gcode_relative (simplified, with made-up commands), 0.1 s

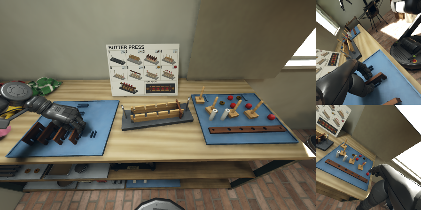R 369 -434 260, 0 0 -100, 100 0 0, 96, tips 15 -12 123, 21 106 124, 4 106 125, -13 107 122, -28 104 102. L 398 406 55, 0 0 -100, -11 99 0, 19, tips 15 -30 125, 23 -64 125, 6 -63 125, -10 -40 66, -21 -39 60. Base. Head 6 37. Camera 152 9 498, 70 8 -71, 10 -99 -1

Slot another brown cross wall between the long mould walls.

T2 G91 G1 X0.1 Y-0.1 Z-0.5 A0.0 B0.0 C0.0 S9.7
T2 M100 (thumb) 0.0 -1.7 0.0
T2 M100 (index) 0.0 2.0 0.0
T2 M100 (middle) 0.0 2.1 0.0
